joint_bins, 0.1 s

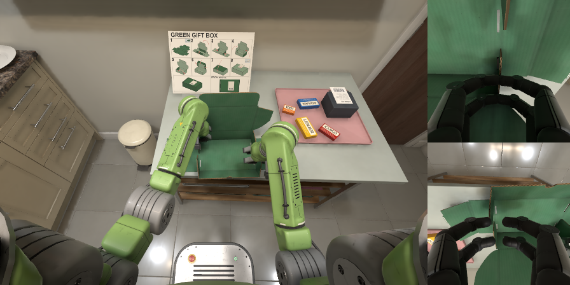R joints -6 -34 59 93 42 -124 -43, 452 -166 114, 31 1 -95, -3 100 0, 16, tips 19 -19 131, 18 13 131, -18 14 131, -18 -14 131. L joints -17 -3 55 51 30 -108 -37, 576 65 68, 26 1 -97, -3 100 0, 0, tips 18 5 128, 18 -5 128, -18 -6 130, -18 4 129. Torso joints 734. Base. Head 0 57. Camera 99 -1 768, 54 0 -84, 0 -100 0

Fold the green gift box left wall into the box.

130 126 125 131 126 133 123 14 128 129 128 128 127 128 128 127 128 128 129 128 128 128 128 128 128 128 128 0 128 128 128 128 128 128 128 128 128 128 128 128 128 128 128 128 128 128
